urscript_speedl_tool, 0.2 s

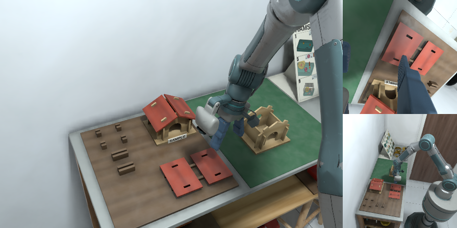R 165 683 628, -18 97 -12, -76 -22 -61, 90. Base. Camera 778, 3 67 74, 100 -5 0

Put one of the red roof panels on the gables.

speedl(in_tool([0.010, 0.110, 0.080, -0.09, -0.09, 0.63]), a=5)
rq_move(0)
set_base([0.000, 0.000, 0.00])
